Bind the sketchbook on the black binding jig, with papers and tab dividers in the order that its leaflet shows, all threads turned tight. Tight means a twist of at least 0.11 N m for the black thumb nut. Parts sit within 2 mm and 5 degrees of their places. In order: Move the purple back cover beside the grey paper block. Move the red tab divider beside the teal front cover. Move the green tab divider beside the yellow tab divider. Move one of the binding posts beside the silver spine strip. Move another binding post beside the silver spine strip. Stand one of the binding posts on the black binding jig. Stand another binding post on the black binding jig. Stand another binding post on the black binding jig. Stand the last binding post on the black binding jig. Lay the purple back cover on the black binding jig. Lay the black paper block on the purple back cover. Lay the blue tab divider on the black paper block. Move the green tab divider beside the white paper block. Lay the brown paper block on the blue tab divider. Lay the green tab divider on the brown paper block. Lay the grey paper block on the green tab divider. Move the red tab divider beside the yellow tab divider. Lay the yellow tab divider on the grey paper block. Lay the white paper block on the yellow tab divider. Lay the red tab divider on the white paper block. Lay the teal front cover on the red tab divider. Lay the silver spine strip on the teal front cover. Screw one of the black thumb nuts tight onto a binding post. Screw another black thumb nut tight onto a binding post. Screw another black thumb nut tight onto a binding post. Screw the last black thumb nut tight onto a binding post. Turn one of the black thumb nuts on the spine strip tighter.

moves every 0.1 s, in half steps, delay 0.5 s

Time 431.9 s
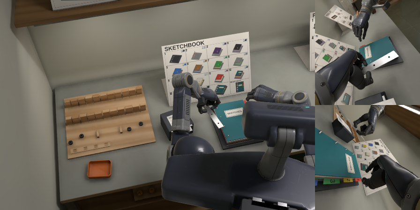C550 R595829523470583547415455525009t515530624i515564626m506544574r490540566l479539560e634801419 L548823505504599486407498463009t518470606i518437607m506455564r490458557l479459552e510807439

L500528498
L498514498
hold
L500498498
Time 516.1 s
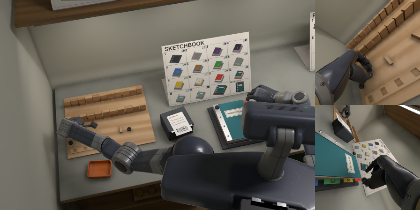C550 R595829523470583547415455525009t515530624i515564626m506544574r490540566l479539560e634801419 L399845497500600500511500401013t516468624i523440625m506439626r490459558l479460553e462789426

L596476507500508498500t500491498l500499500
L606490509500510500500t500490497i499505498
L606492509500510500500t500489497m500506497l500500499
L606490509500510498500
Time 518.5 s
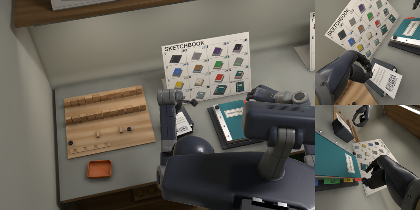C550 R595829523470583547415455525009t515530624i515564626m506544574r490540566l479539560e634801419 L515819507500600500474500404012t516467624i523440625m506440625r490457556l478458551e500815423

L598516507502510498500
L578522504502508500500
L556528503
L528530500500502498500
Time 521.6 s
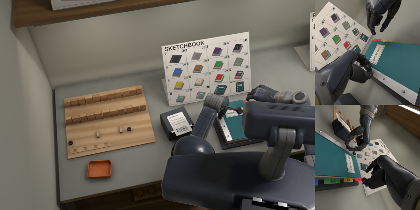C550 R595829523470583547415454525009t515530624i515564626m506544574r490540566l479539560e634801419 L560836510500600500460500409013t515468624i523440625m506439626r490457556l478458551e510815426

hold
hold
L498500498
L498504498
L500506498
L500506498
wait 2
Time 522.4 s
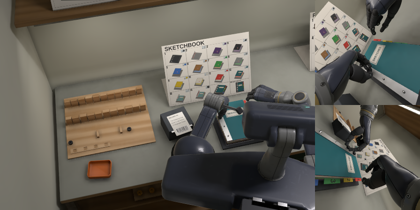C550 R595829523470583547415454525009t515530624i515564626m506544574r490540566l479539560e634801419 L560836510500600500460500409013t515468624i523440625m506439626r490457556l478458551e510815426

hold
hold
hold
L500500498500512500500
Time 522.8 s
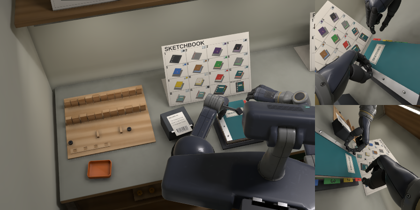C550 R595829523470583547415454525009t515530624i515564626m506544574r490540566l479539560e634801419 L560837511500600500460501409013t515468624i523440625m506439626r490457556l478458551e510815426

L501500496500528500500
L499500496500556502500e476486525
L498500498500582502500
L496500497498594500500
L496498497498596500500t500491497i499505498
L496498497500596498500t500490497i499506498m500505498
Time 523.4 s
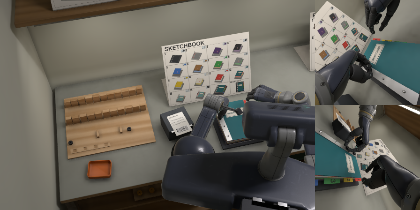C550 R595829523470583547415454525009t515530624i515564626m506544574r490540566l479539560e634801419 L560837511500600500454500411013t515468624i523440625m506439625r490457556l478458551e509815426

L498498498500596498500t500489497
L498498498500596500500t500490497
L498498498500590500500
L498498498500556500500
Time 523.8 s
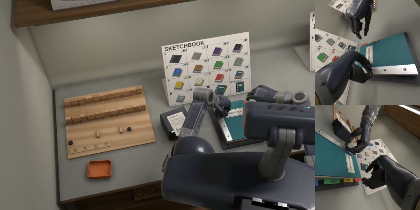C550 R595829523470583547415455525009t515530624i515564626m506544574r490540566l479539560e634801419 L559837510499600500411499454013t516467624i523440625m506439625r490457556l478458551e503808437

L498498498500520500500
Lt499492498i499505498m500504498l500500499
Lt499493499i500504499m501503499
L498498498500498500500t499495499i500503499l501500500
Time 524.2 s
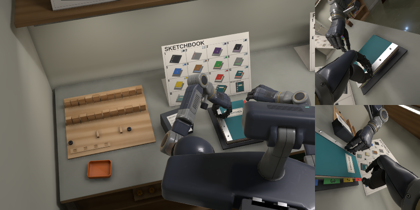C550 R595829523470583547415455525009t515530624i515564626m506544574r490540566l479539560e634801419 L559837511500600500403500525012t516467624i523440625m506439625r490457556l478458551e507794452

L500500500500494500500t500498500i500501500m500501500l500500501
L502502500500484500500t501500500i499499500m499500500
L500502498500452500500t501502500i499498500m499498500
L498502498502420502500t501503500i500496500m500497500
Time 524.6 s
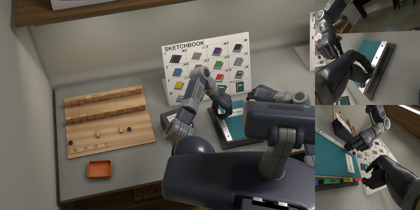C550 R595829523470583547415454525009t515530624i515564626m506544574r490540566l479539560e634801419 L559837511500600500409500541013t515467624i523440625m506439625r490457556l478458551e508792454

L498500498502406500500i500497500
L501496496500404498500m500498500
L503498496500404500500
L503498496500404500500
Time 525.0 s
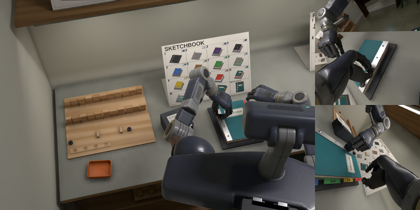C550 R595829523470583547415454525009t515530624i515564626m506544574r490540566l479539560e634801419 L559837511500600500405500531015t515469625i523439625m506438626r490457556l478458551e506796451

L503498496500406500500
L502500498500406500500
L502500498500404500500e525512482
L503500496500404502500
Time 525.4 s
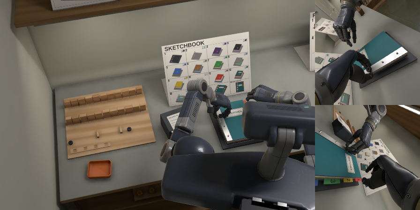C550 R595829523470583547415454525009t515530624i515564626m506544574r490540566l479539560e634801419 L559838511500600500408500462021t516471625i523436625m506435626r490457556l478458551e504810435

L503500496500404502500r500500501l501500501
L502500498500404502500i500499500r500502502l501501502
L502500498500404502500r500501502
L502498498500410502500
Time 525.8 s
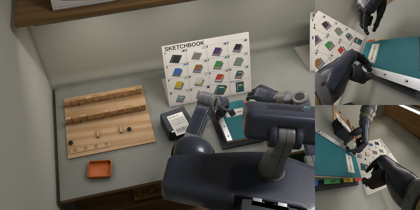C550 R595829523470583547415454525009t515530624i515564626m506544574r490540566l479539560e634801419 L559838511501600500456500410021t516471625i523436625m506435626r490457556l478458551e509815426

L502498498500444502500t499501500r500500503l500500502
Lr500500504
Ll501502503
Lr500500503l501502503
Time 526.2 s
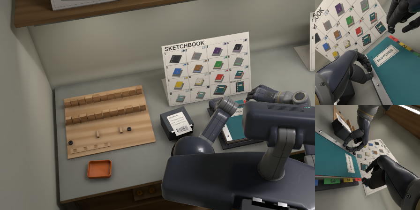C550 R595829523470583547415454525009t515530624i515564626m506544574r490540566l479539560e634801419 L559838511501600500527500404021t516471625i523435625m506435626r490458558l478459553e518813430

Lt500494500i501504500m501505500r500502504l501501504
L500500498500504500500i501505500m501506500l500500503
L500500498500508500500i500505500
L500498498500512500500t500495498i499502499m500502498
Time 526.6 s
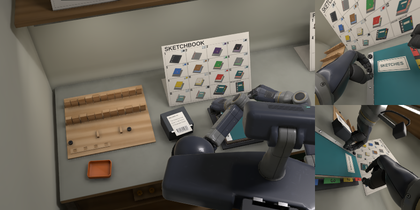C550 R595829523470583547415454525009t515530624i515564626m506544574r490540566l479539560e634801419 L560838511500600501558500419022t515472625i523435625m506435626r490458561l478459555e523811434

L498498498500518500500t501490497i499503499m499504498r500499498l500499498
L498500498500526500500m499504498r500500497l501500497
L500498498500538500500t501490497i499505498m500505498l501499497
L498498498500564500500t500489497i499507498r500500497l501499498e461512478
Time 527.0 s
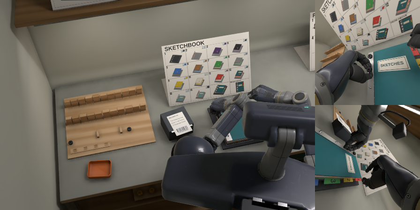C550 R595829523470583547415454525009t515530624i515564626m506544574r490540566l479539560e634801419 L560838511500600500556500417015t515468625i524438626m507439626r490460565l479461559e522811434

L498498498500590500500t500489496m500505498r500500497l501500498
L498498498500600500500l500500498
L498498498500602498500r500500497l500500498
L498498498500602498500
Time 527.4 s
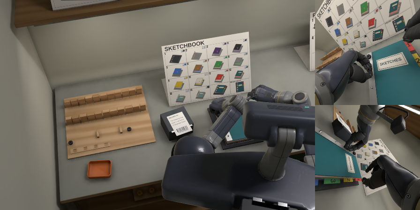C550 R595829523470583547415454525009t515530624i515564626m506544574r490540566l479539560e634801419 L560838511500600500541500409013t516467624i524438626m506439625r490460563l479461557e519813431

L498498498500604500500t499489497r500499497l500499498
L500498498500604500500
L498498500498602498500
L498498498498604498500r500499499l500499498
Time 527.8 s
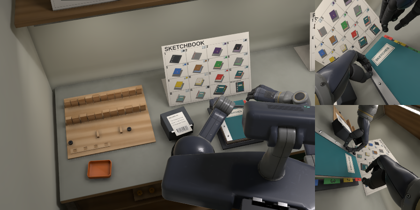C550 R595829523470583547415454525009t515530624i515564626m506544574r490540566l479539560e634801419 L559838511499600500476499403012t516466624i524438625m506440625r490460560l479460555e510815426

L498498498500604500500
L500498498500604500500
L500498498498596500500r499499499
L500496498498558500500
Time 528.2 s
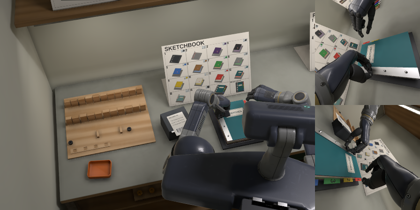C550 R595829523470583547415454525009t515530624i515564626m506544574r490540566l479539560e634801419 L559838511499600500415499448012t515466624i524438625m506440625r490459557l479459552e504809435

L501496496500520500500
hold
hold
L500496498500500500500
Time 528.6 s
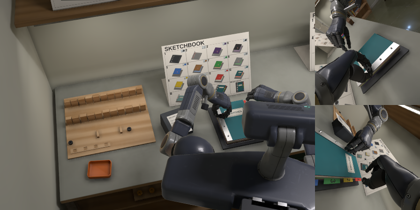C550 R595829523470583547415455525009t515530624i515564626m506544574r490540566l479539560e634801419 L559838511500600501403500523012t515466624i524438625m506439625r490458557l478458551e507794452

L500498498500498500500t500493498i500504499m500503499
L500498498500492500500t500499500i500501500m500501500
L499498496500476500500t500501500i500499500m500499500
L499498496500442500500t500502500i499497500m500497500e470544459
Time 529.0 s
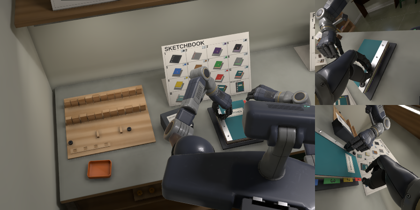C550 R595829523470583547415455525009t515530624i515564626m506544574r490540566l479539560e634801419 L559838511500600500408500539012t515466624i524438625m506439625r490458556l478458551e508792454

L499500496500416500500t500503500i500496500m500496500
L501498496500406500500
L501498496500404500500i500499500
L503498496500404500500t500502500r500501502l500501501
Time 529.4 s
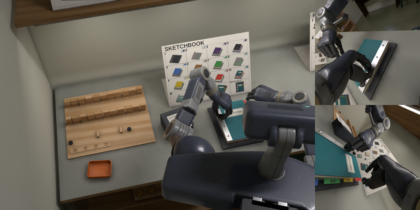C550 R595829523470583547415454525009t515530624i515564626m506544574r490540566l479539560e634801419 L559838511500600500406500534014t515467625i524438626m506439626r490458556l478458551e507794452

L503500496500406500500r501503503l501502505
L503500496500406500500r500501506l500501504
L502498498500406500500r500501504l501502504
L502498498502404502500t501500500r500500503l500501504
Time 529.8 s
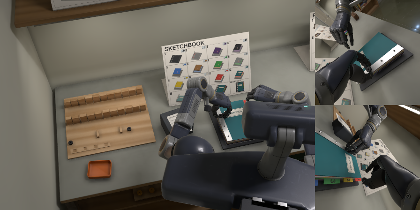C550 R595829523470583547415455525009t515530624i515564626m506544574r490540566l479539560e634801419 L559838511500600500404500473021t514470625i524434626m506435626r490458556l478458551e502807437

L503500496500404502500r500500502l501501504
L502502498500406502500r500500502
L502502500500404502500r500500502e540482539
L502500498500404502500r500500502l500500501
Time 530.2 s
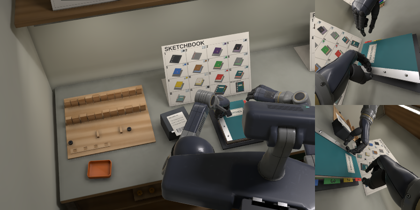C550 R595829523470583547415454525009t515530624i515564626m506544574r490540566l479539560e634801419 L559838511501600499446500416022t514472625i523434626m506435626r490460561l478460555e507815427

L500498498500420502500r500500502
L501498496500456502500
L501498496
hold
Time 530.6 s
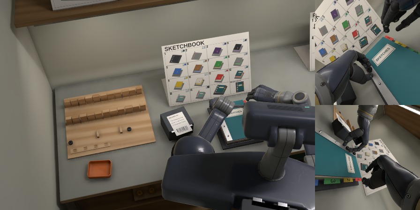C550 R595829523470583547415454525009t515530624i515564626m506544574r490540566l479539560e634801419 L559838511501600500515500401022t515472625i523434626m506435626r490460564l479461559e516814429

hold
L500500498498504500500t500495500i500506500m500506500
L500500498500508500500
L500498498500514500500t500495500
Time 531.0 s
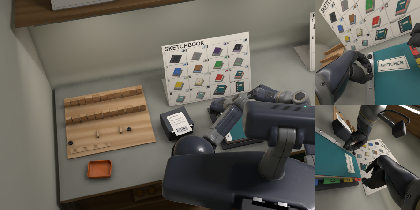C550 R595829523470583547415454525009t515530624i515564626m506544574r490540566l479539560e634801419 L560838511500600501558500419022t515472625i523434626m506435626r490460566l479461559e522811435

L500498498500518500500t500496499i500502499m500501499
L498500498500526500500t500492497i499503498m500503497r500499498l500499498
L498500498500538500500t500491497i499504498r500500497l501500497
L498498498500564500500i499505499m500504499l501499497
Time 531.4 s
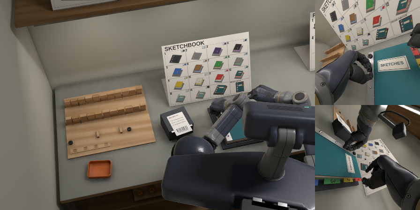C550 R595829523470583547415454525009t515530624i515564626m506544574r490540566l479539560e634801419 L560838511500600500556500417017t515470625i524437626m506437626r490460566l479461559e521811434

L498498498500590500500i499506499m500504499r500500497l501499497
L498498498500600500500t500492498r500500497
L498498498500602498500t500490497i499507498m500505498l500500498e455500493
L498498498500602498500t500489497r500500497l500500498
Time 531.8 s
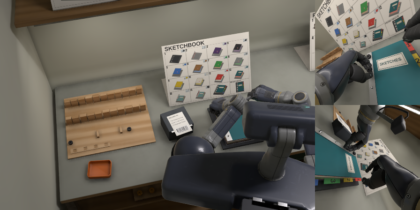C550 R595829523470583547415454525009t515530624i515564626m506544574r490540566l479539560e634801419 L560838511500600500541500409013t516467624i524438625m506439625r490460565l478461558e518813431

L498498498500604500500t500488497i499508498m500506498l500500498
L500498498500604498500r500499497l500499498
L498498500500604498500i499508497l500499498
L498498498500602500500
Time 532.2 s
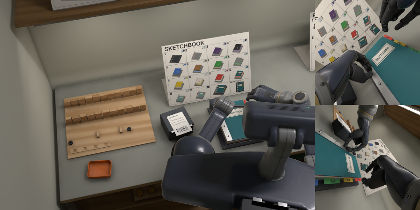C550 R595829523470583547415454525009t515530624i515564626m506544574r490540566l479539560e634801419 L559838510499600499476499403013t516467624i523438626m506440625r490460561l479460555e509815427

L500498498498602500500t500491497i499505498m500504498r499499499l500499499
L500498498498604500500t500492497
L500498498498596498500m500503499r500499499
L500496498500560498500t500490497i499506498m500504498r500498499
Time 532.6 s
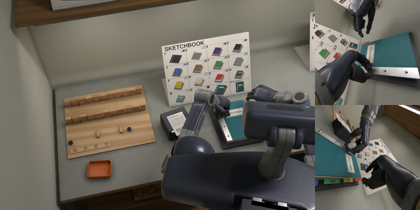C550 R595829523470583547415454525009t515530624i515564626m506544574r490540566l479539560e634801419 L559838511499600500415500448012t516467624i524439626m506440625r490459558l479459553e502809436

Lt500488497i499507498m500505498
L499496496t500490497i499506498m500504498
L499496496500500500500t500492498i499505499
hold
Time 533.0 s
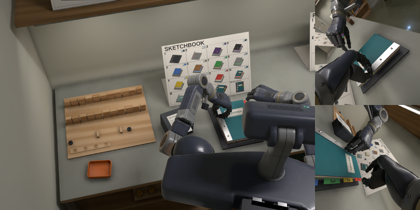C550 R595829523470583547415455525009t515530624i515564626m506544574r490540566l479539560e634801419 L559838511500600500403500522013t516467624i524439625m506440625r490458557l478458551e506793453

Lt500494498i499504499m500503499
L501498496500494500500t500498500i500501500m500501500
L501498496500480500500t500501500i500499500m500499500
L499498496500448502500t500502500i500498500m500498500
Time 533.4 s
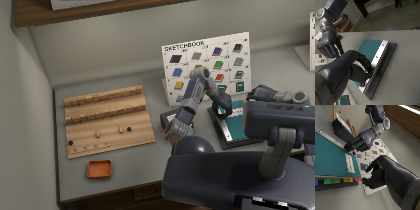C550 R595829523470583547415455525009t515530624i515564626m506544574r490540566l479539560e634801419 L559838511500600500408500539013t515467624i524439625m507440625r490457556l478458551e508791454

L499498496500420502500t500503500i500496500m500496500
L499498496500408500500e474562431
L500498498500404500500t500502500
L503500496500404500500
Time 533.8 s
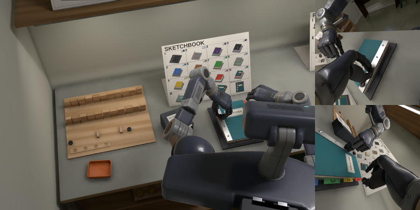C550 R595829523470583547415454525009t515530624i515564626m506544574r490540566l479539560e634801419 L559838511500600500406500535014t515468625i524438626m507439626r490457556l478458551e507793453

L503500496502406500500
L502498498502406500500r500500503l500500503
L503498496500404500500r500502506l501502505
L503500496500404500500r500502504l501503504
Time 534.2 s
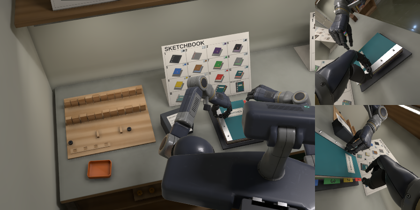C550 R595829523470583547415454525009t515530624i515564626m506544574r490540566l479539560e634801419 L559838511500600500403499476021t515471625i524435626m507435626r490457556l478458551e502806439

L502500498500406502500r500502505l501502504
L502500498500406502500r500501505l500502503
L502500498500404502500l500500503
L502500498500404502500l500500502e547474546
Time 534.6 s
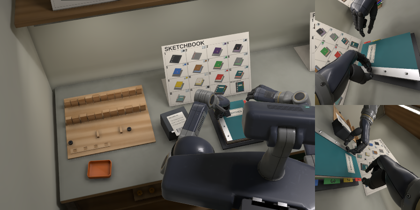C550 R595829523470583547415454525009t515530624i515564626m506544574r490540566l479539560e634801419 L559837511500600500443500418022t515471624i524434626m507435626r490457558l478458553e506814427

L500500498500414502500
L500500498500448502500
hold
hold
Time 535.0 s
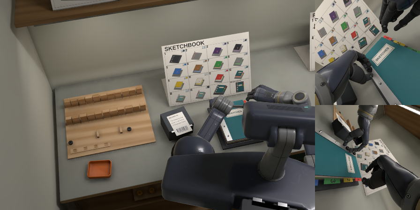C550 R595829523470583547415455525009t515530624i515564626m506544574r490540566l479539560e634801419 L559838510501600500511500401022t515471624i524434626m507435626r490460564l479461558e515814429

hold
L500498498500504500500t500495500i500507500m500506500
L500498498500508500500
L500498498500512500500t500497500i500503500m500502500
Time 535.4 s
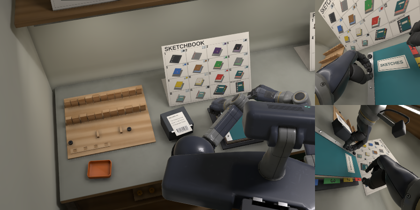C550 R595829523470583547415454525009t515530624i515564626m506544574r490540566l479539560e634801419 L560838511500600500558500418022t515471624i524434626m507435626r490460566l479461559e521810435

L498500498500518500500t500496498i499503498m499502498
L498500498500526500500t501491497i499504498m499504498r500500497l500500498
L500498498500538500500t501489497i499506498m500505498l501500497
L498498498500564500500t500489497i499506498m500505498r500500497
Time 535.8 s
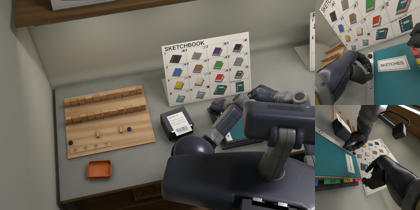C550 R595829523470583547415454525009t515530624i515564626m506544574r490540566l479539560e634801419 L560838511500600500556500417017t515469625i524437626m507438626r490460566l479461559e521810435

L498500498500590500500t500489497i499507498m500505498r500500497l501499497
L498498498500600500500
L498498498500602500500t500489497r500500497l500500498e454500495
L498498498500604498500r500500497l500500498
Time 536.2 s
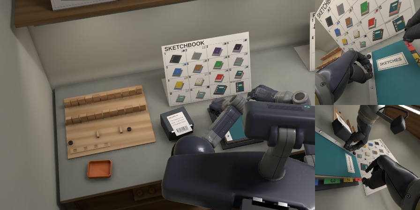C550 R595829523470583547415454525009t515530624i515564626m506544574r490540566l479539560e634801419 L560838511500600500542500409013t516467624i524439625m506439625r490460564l478461558e518812432

L498498498500604498500
L498498498500602498500t499489497r500499497l500499498
L498498498500602500500
L500498498498604500500
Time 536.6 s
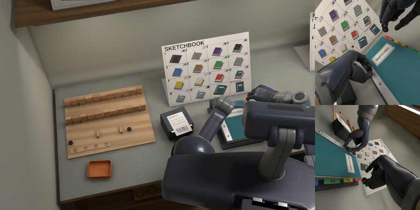C550 R595829523470583547415454525009t515530624i515564626m506544574r490540566l479539560e634801419 L559838511499600499476499403012t516467624i524439625m506440625r490460561l479460555e508815427

L500498498498604500500r499499499l500499499
L500498498498604500500
L500498498500596498500
L500496498500558498500r500499499
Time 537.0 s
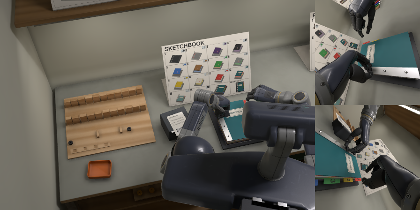C550 R595829523470583547415454525009t515530624i515564626m506544574r490540566l479539560e634801419 L559838511499600500415500447012t516466624i524439626m506440625r490459558l479460553e502808436

L500496498500520500500
hold
L499498496
Lt500492498i499505499m500503499
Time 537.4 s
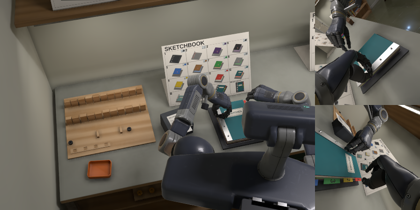C550 R595829523470583547415455525009t515530624i515564626m506544574r490540566l479539560e634801419 L559838511499600500403499523012t515467624i524439625m506440625r490458556l478459551e506793453

L501498496500494500500t500497499i500502499m500501499
L501498496500484500500t500501500i500499500m500499500
L498498498500452500500t500502500i500498500m500498500
L498498498500420500500t500503500i500496500m500497500
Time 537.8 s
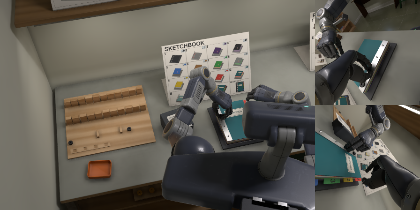C550 R595829523470583547415455525009t515530624i515564626m506544574r490540566l479539560e634801419 L559838511500600500408500539012t515467624i524439625m506440625r490457556l478459551e507791455

L499498496500408500500t500503500i500496500m500497500e471562431
L501498496500406500500
L503498496500404500500
L503500496500404500500r500501501l500501501
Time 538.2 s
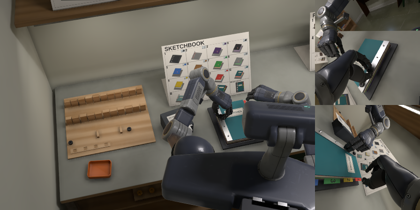C550 R595829523470583547415454525009t515530624i515564626m506544574r490540566l479539560e634801419 L559838511500600500404500529015t515468624i525438625m506438625r490457556l478459551e505795451

L503500496500406500500r500503503l500501504
L503498496500406500500i499500500r500502506l500501503
L502498498500404502500l501501506
L502500498500404502500r500500503
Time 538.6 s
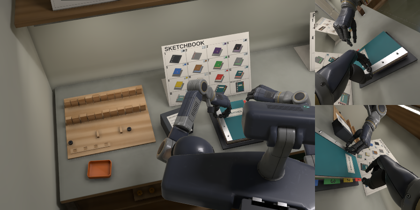C550 R595829523470583547415455525009t515530624i515564626m506544574r490540566l479539560e634801419 L559838511500600500408500461022t515471624i524434626m506435625r490457556l478459551e501808436

L502500498500406502500r500500502l501501504
L502500498500406502500r500500502
L502502498500404502500r500500502
L500502498500410502500r500500502e551470549
